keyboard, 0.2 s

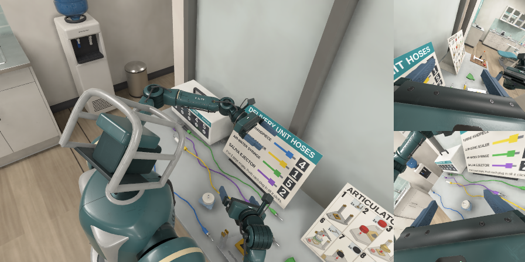R 162 782 520, -12 41 90, 92 40 -6, 110. L 286 705 720, 71 23 -66, -66 -11 -75, 110. Base. Camera 1035, 2 68 73, 100 -3 0

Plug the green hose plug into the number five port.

L> d8 f39 s24 i9 e6 j6
